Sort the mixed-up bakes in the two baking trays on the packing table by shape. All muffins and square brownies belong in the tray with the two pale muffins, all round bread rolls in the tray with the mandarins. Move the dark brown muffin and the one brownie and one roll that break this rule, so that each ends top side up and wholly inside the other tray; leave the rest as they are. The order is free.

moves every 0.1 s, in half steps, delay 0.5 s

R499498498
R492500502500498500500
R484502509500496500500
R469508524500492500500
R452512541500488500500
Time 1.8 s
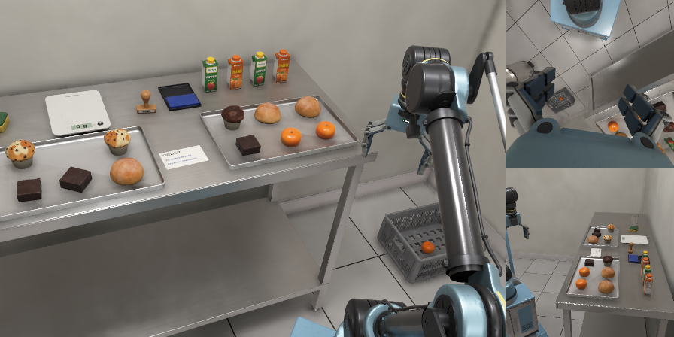C540 R605686488499600500407499537120

R435518557500482500500
R425520564500480500500
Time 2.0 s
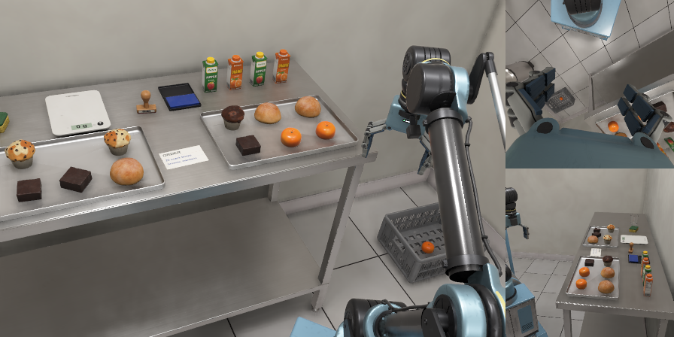C540 R604686488499600500407499537120

R420522569501478502500
R418522570502478501462
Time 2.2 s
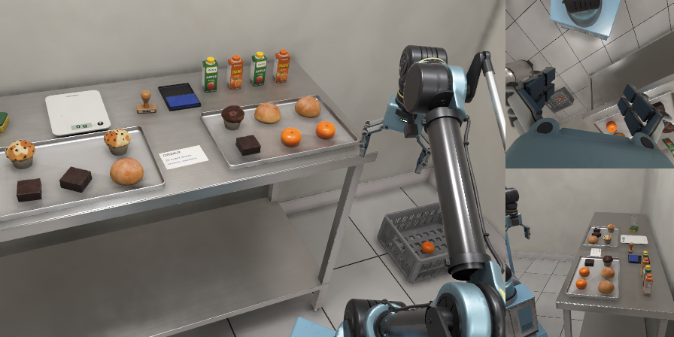C540 R602687490499600500406499535120

R418524570502478501500
R418524570501478502500
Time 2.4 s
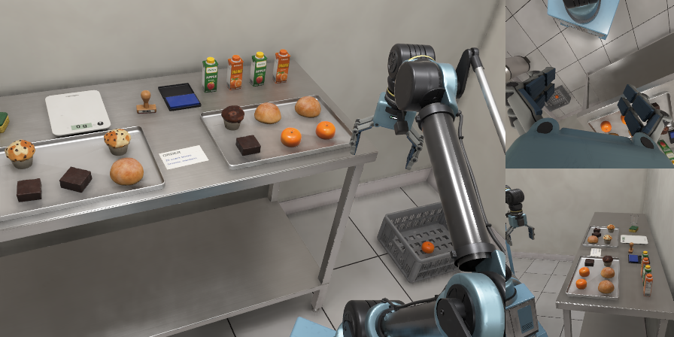C540 R594689498500600499404500527120

R419526572501478502500
R419526572501478502500
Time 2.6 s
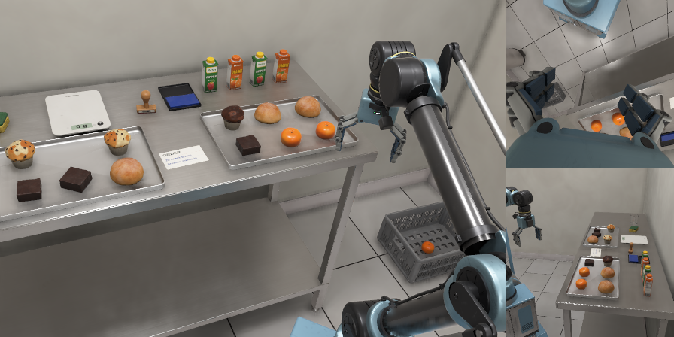C540 R587691504500600499402500521120

R421526571501478502500
R421526571500478500500
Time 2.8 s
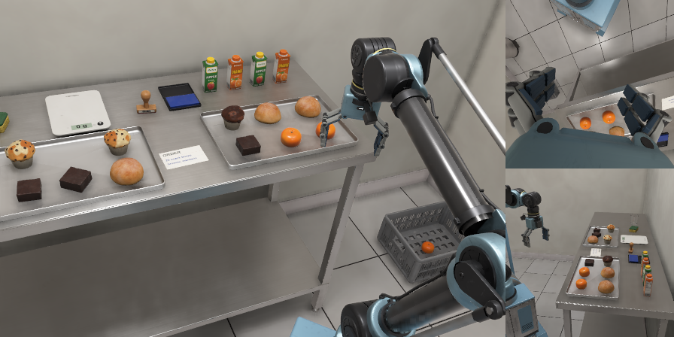C540 R579694511500600500401500513108

R420526569502478499500
R418528570502478501500
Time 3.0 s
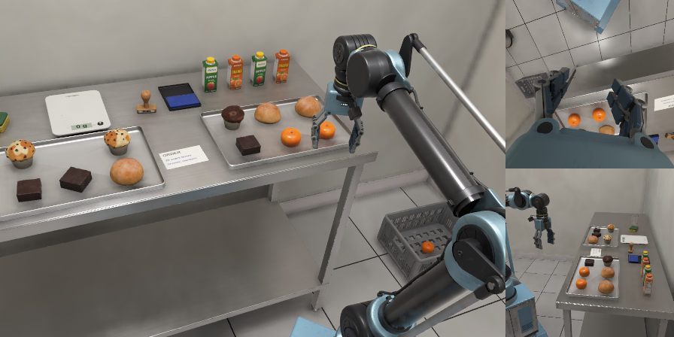C540 R570697519500600500400500505082

R420528569501478502500
R423530571501478502500
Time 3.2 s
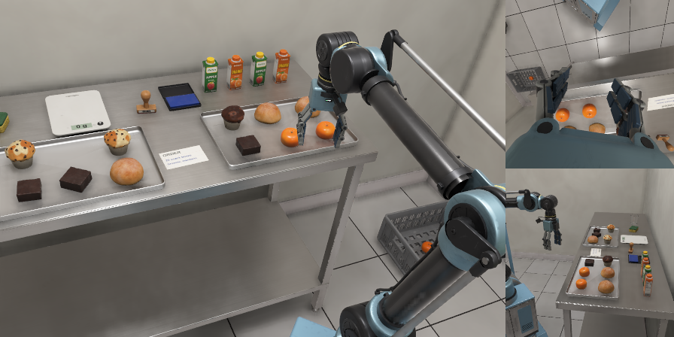C540 R560701528500600499400500495082

R422532569501478502500
R422534567500480500500
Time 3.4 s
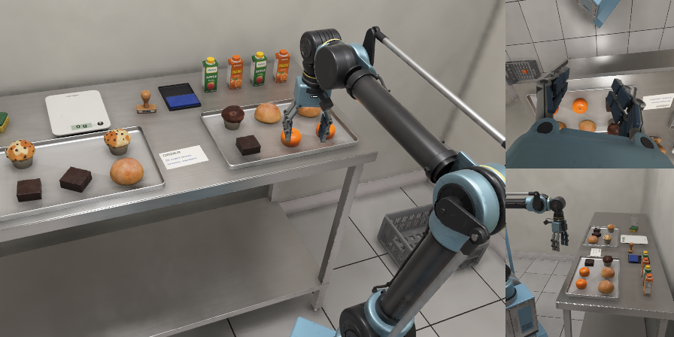C540 R553703534501600500401501489082

R428536561502482499500
R440536551502484501500
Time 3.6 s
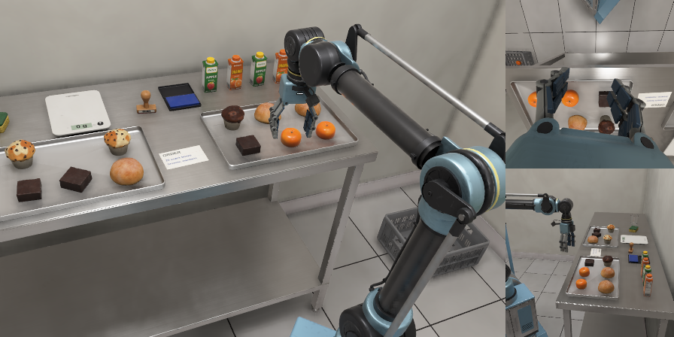C540 R545706541500600500402500481082

R458530535501488502500
R477524519
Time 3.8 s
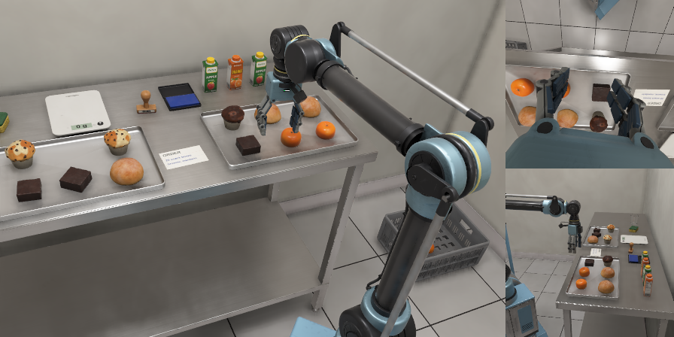C540 R537710549500600500404500473082

R492514507501498502500
hold
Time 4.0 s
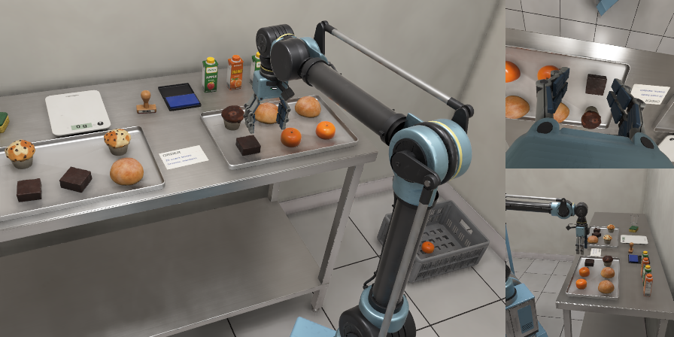C540 R527715557501600500406501465082

R499498498
hold
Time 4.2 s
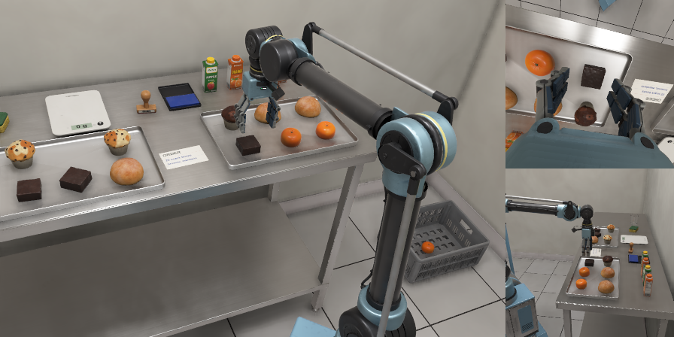C540 R524718560500600500408500462082

hold
hold
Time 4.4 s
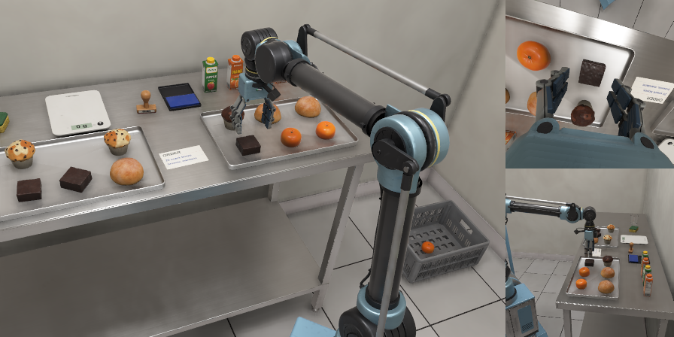C540 R523720561500600500408500461082

hold
R499496496
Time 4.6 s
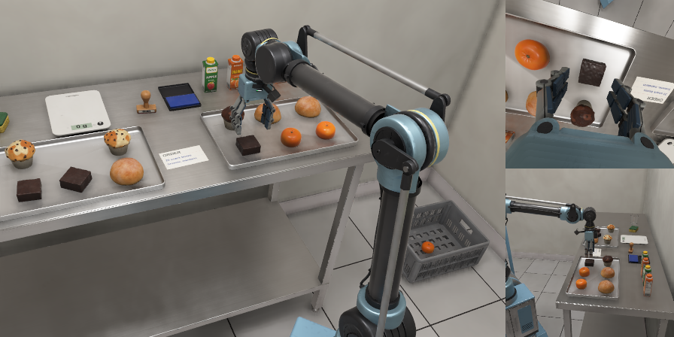C540 R523720561500600500408500461082

hold
hold
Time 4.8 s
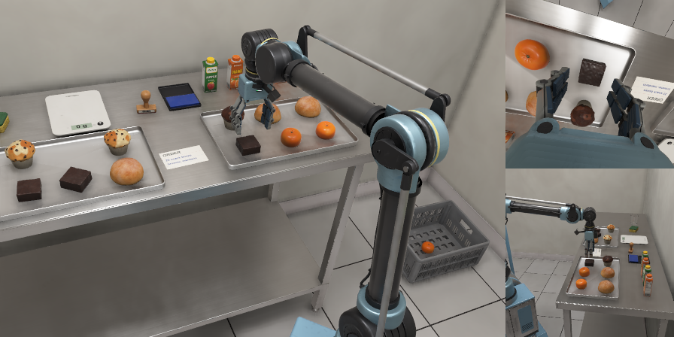C540 R523720561500600500408500461082

R497500497
R497508497
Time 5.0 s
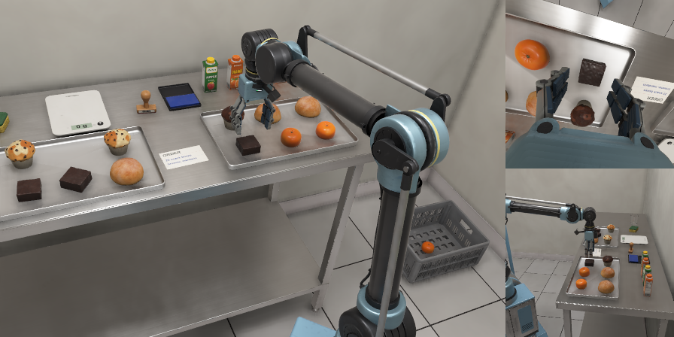C540 R523720561500600500408500461082

R498522494
R498542494501498498500
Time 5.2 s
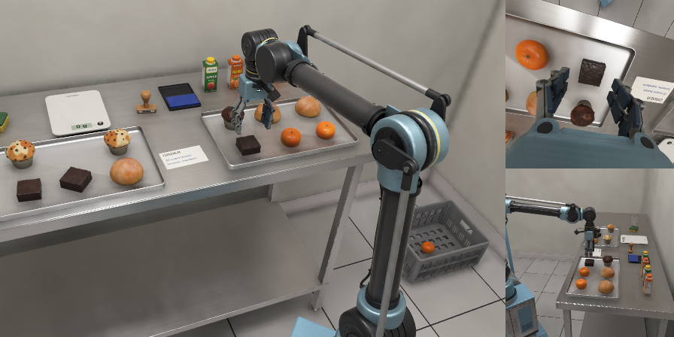C540 R523720561500600500408500461082

R498554494
R499554496500500500500
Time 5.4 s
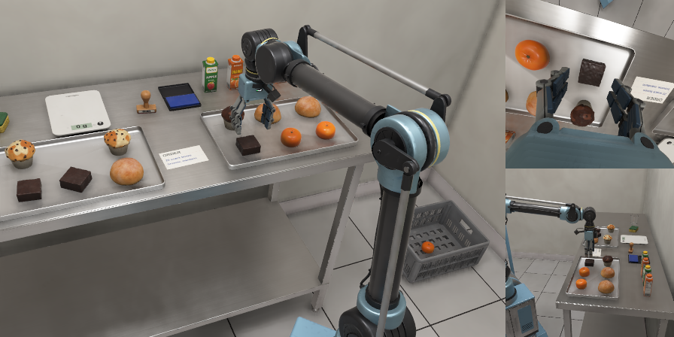C540 R523720561500600500408500461082

R499544496
R499530498
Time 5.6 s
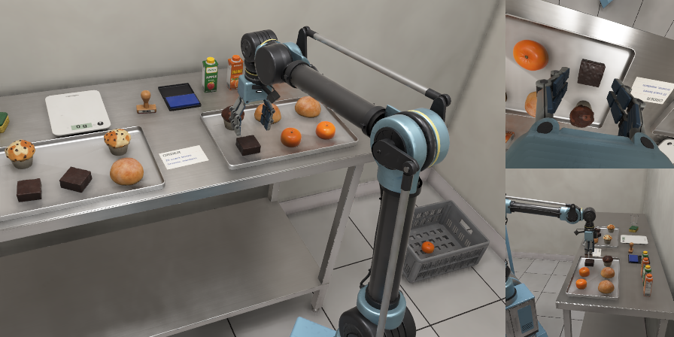C540 R523722561500600500408500461082

R499518498500500500471
R499508498
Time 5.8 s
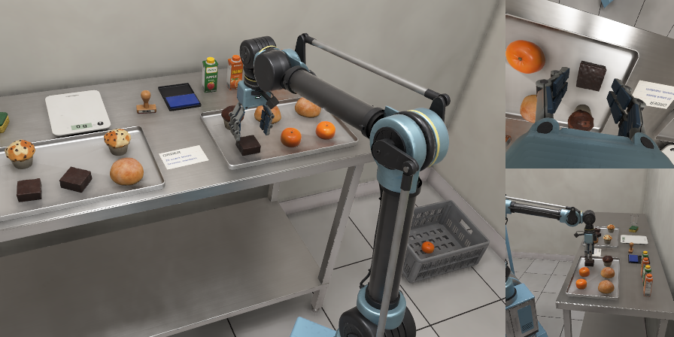C540 R522730560501600500408501460082

R498502499
hold
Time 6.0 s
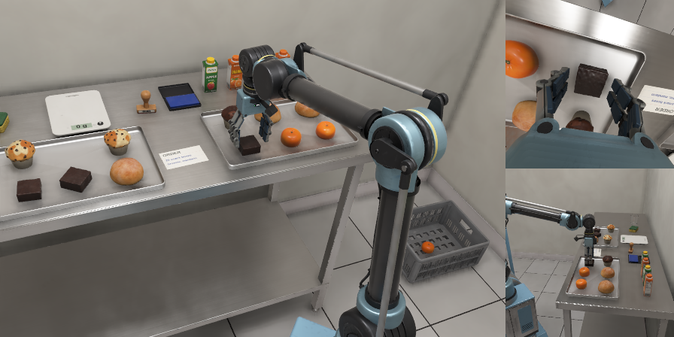C540 R522734560500600500408500460082

hold
R499496498
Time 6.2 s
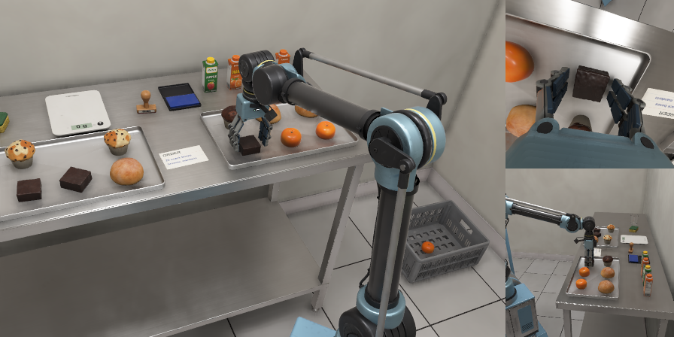C540 R523736560500600500408500460081

R499492498
R499482498
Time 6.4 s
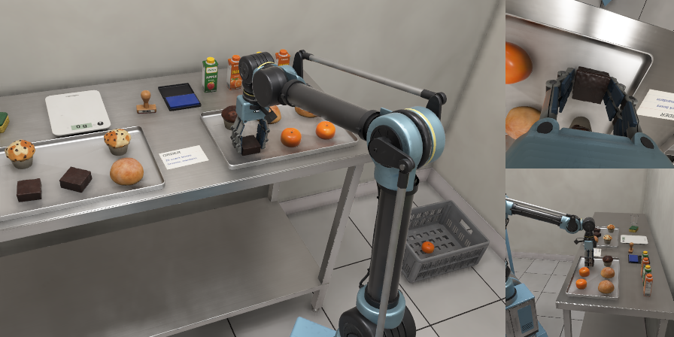C540 R522736560500600500408500460053

R499472498
R499462498
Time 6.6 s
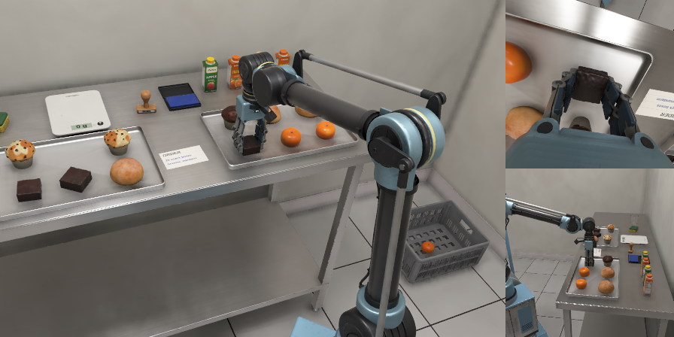C540 R522736560500600500408500460054

R499456498
R499462496
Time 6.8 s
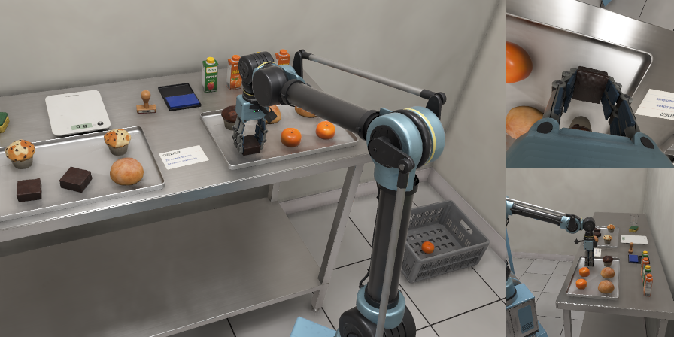C540 R522736560500600500408500460053

R499472496
hold
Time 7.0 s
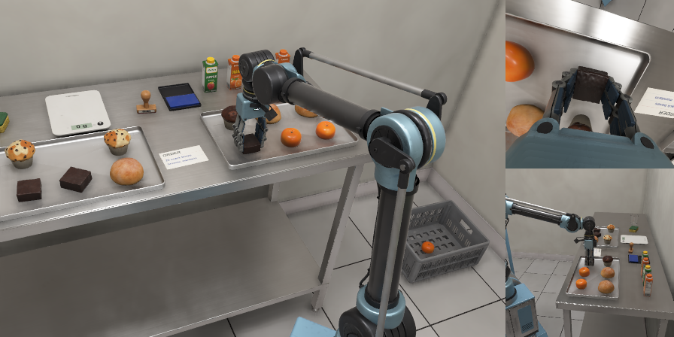C540 R522732560500600500408500460053

R499494498
hold
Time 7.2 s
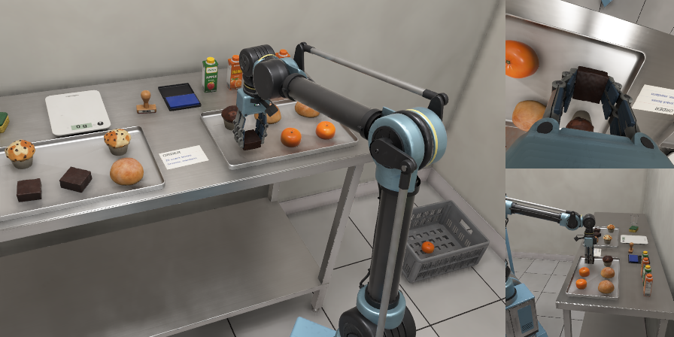C540 R523728560500600500408500460053

hold
hold
